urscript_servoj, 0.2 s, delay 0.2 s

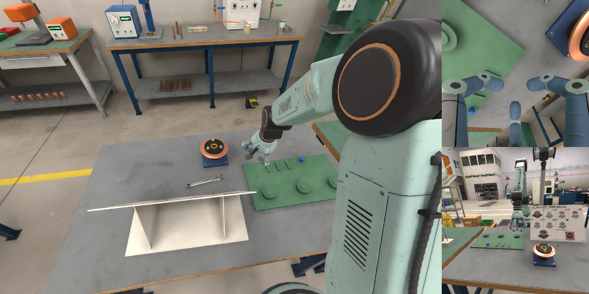R joints 5 20 114 3 23 -14, 507 -44 990, 30 -1 -95, 95 11 30, 38, tips 0 -27 133, 23 14 133, -24 14 132. Torso joints 299. Base. Camera 49 195 1551, 67 -13 -73, -18 -98 0
servoj([0.0930, 0.3414, 1.9869, 0.0600, 0.3966, -0.2514])
rq_move(187)
set_thumb([0.000, -0.027, 0.133])
set_index([0.023, 0.014, 0.133])
set_middle([-0.024, 0.014, 0.132])
set_torso([0.299])
set_base([0.000, 0.000, 0.0000])

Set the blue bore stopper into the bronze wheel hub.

servoj([0.2979, 0.4266, 1.8284, 0.1485, 0.5666, -0.5168])
set_middle([-0.023, 0.014, 0.132])
set_base([0.000, 0.000, -0.0001])
